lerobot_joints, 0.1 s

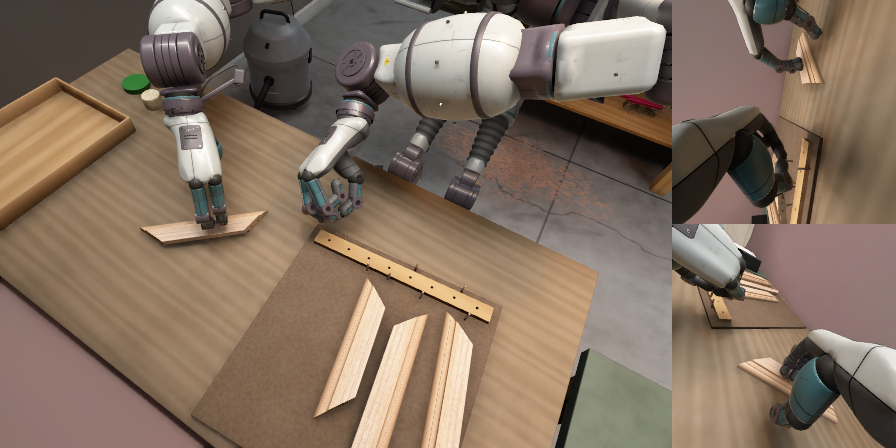R joints 105 56 -61 98 84 -61 -6, 821 -250 37, 7 6 -100, 73 68 9, 52, tips 21 22 153, 30 94 155, 6 94 154. L joints 148 15 -116 114 47 -91 67, 742 -25 67, 37 61 -70, -90 41 -12, 0, tips 24 -47 133, 28 -67 135, 9 -55 82. Torso joints 291. Base. Camera 1097 162 640, -49 -28 -83, -53 85 3
{"right_j1.pos": 105.2, "right_j2.pos": 56.5, "right_j3.pos": -61.1, "right_j4.pos": 97.9, "right_j5.pos": 84.3, "right_j6.pos": -60.8, "right_j7.pos": -5.9, "right_grip.pos": 44, "right_thumb_x.pos": 21.4, "right_thumb_y.pos": 21.6, "right_thumb_z.pos": 152.8, "right_index_x.pos": 30.1, "right_index_y.pos": 94.1, "right_index_z.pos": 154.6, "right_middle_x.pos": 5.9, "right_middle_y.pos": 93.9, "right_middle_z.pos": 154.4, "left_j1.pos": 148.4, "left_j2.pos": 15.1, "left_j3.pos": -115.5, "left_j4.pos": 114.3, "left_j5.pos": 47.2, "left_j6.pos": -90.7, "left_j7.pos": 66.9, "left_grip.pos": 0, "left_thumb_x.pos": 24.2, "left_thumb_y.pos": -47.1, "left_thumb_z.pos": 132.6, "left_index_x.pos": 28.1, "left_index_y.pos": -67.1, "left_index_z.pos": 135.2, "left_middle_x.pos": 8.7, "left_middle_y.pos": -54.7, "left_middle_z.pos": 81.8, "t1.pos": 290.8, "forward.pos": 0.0, "left.pos": 0.0, "turn_left.pos": 0.0}

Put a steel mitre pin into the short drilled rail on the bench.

{"right_j1.pos": 105.2, "right_j2.pos": 55.2, "right_j3.pos": -62.8, "right_j4.pos": 96.5, "right_j5.pos": 83.1, "right_j6.pos": -62.8, "right_j7.pos": -5.8, "right_grip.pos": 48, "right_thumb_x.pos": 21.5, "right_thumb_y.pos": 21.8, "right_thumb_z.pos": 153.0, "right_index_x.pos": 30.7, "right_index_y.pos": 104.3, "right_index_z.pos": 155.5, "right_middle_x.pos": 5.8, "right_middle_y.pos": 91.9, "right_middle_z.pos": 155.4, "left_j1.pos": 146.4, "left_j2.pos": 17.0, "left_j3.pos": -112.4, "left_j4.pos": 112.5, "left_j5.pos": 48.7, "left_j6.pos": -88.2, "left_j7.pos": 69.1, "left_grip.pos": 0, "left_thumb_x.pos": 24.4, "left_thumb_y.pos": -49.0, "left_thumb_z.pos": 131.7, "left_index_x.pos": 28.5, "left_index_y.pos": -64.5, "left_index_z.pos": 134.1, "left_middle_x.pos": 8.7, "left_middle_y.pos": -54.3, "left_middle_z.pos": 82.4, "t1.pos": 290.0, "forward.pos": 0.0, "left.pos": 0.1, "turn_left.pos": 0.0}
